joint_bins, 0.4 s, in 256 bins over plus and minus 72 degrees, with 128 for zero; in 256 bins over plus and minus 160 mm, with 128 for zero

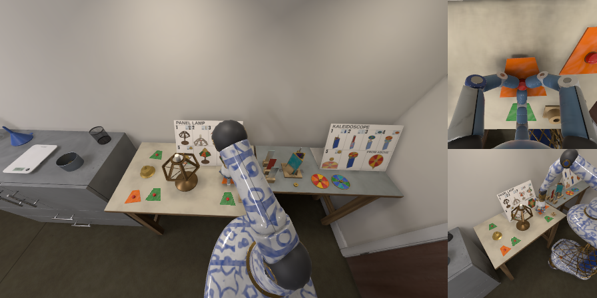R joints -33 53 -18 106 33 27 112, 483 138 21, 0 -1 -100, -51 -86 1, 13, tips 0 -15 132, 13 7 132, -12 6 132. Torso joints 591. Base. Camera 18 154 833, 66 2 -75, 3 -100 0

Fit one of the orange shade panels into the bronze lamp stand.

128 117 131 135 117 127 108 0 128 128 128 128 128 128 128 128 128 128 128 128 128
